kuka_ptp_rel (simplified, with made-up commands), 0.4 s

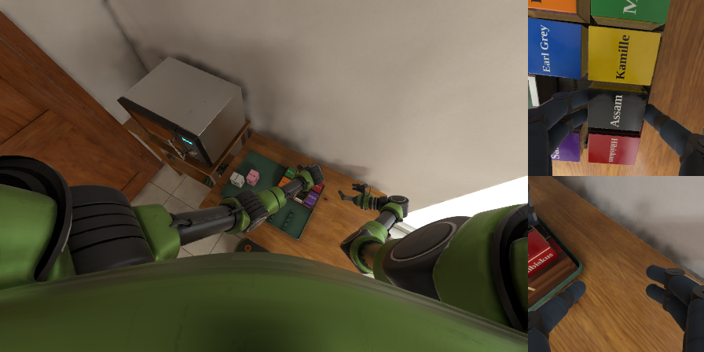R joints 51 9 62 47 -106 -5, 455 -403 104, 66 30 -69, 42 -91 0, 66, tips 0 -42 145, 12 41 146, -12 41 146. L joints -49 27 44 -26 -36 -140, 487 -202 93, 0 0 -100, 90 -43 0, 56, tips 0 37 145, 12 -36 146, -12 -36 147. Torso joints 795. Base. Head 5 66. Camera 93 2 1017, 40 4 -91, 9 -100 0

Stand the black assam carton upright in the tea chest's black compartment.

R: GRIP(66.6)
L: PTP_REL {A1 0.08, A2 -0.60, A3 1.81, A4 0.75, A5 -1.06, A6 -0.97}
L: GRIP(59.6)
L: SET_thumb({thumb_x 0.0, thumb_y 7.5, thumb_z 0.7})
L: SET_index({index_x 0.0, index_y -7.8, index_z 0.7})
L: SET_middle({middle_x 0.0, middle_y -7.8, middle_z 0.7})
